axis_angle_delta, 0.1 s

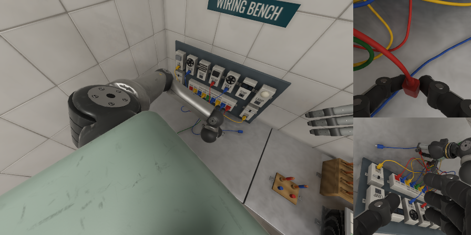R 503 -73 1298, 5 44 -89, -87 46 18, 27, tips 0 -23 145, 23 21 146, 0 21 146, -23 21 146. L 504 158 919, 65 11 -75, 20 -98 3, 9, tips 0 16 144, 23 -85 142, 0 -11 145, -23 -78 145. Base. Camera 100 54 1574, 35 42 -84, 77 -64 0

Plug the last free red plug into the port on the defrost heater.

right position: 0.0 0.0 0.0; gripper: 2.7; thumb: 0.0 0.0 0.0; index: 0.0 0.0 0.0; middle: 0.0 0.0 0.0; ring: 0.0 0.0 0.0
left position: -0.1 -0.9 0.1; rotation: -0.35 0.32 0.88 2.2; gripper: 0.0; thumb: 0.0 -3.4 -2.1; index: 0.0 0.6 0.3; middle: 0.0 4.6 -3.5; ring: 0.0 0.0 0.0
base: 0.0 0.0 0.0
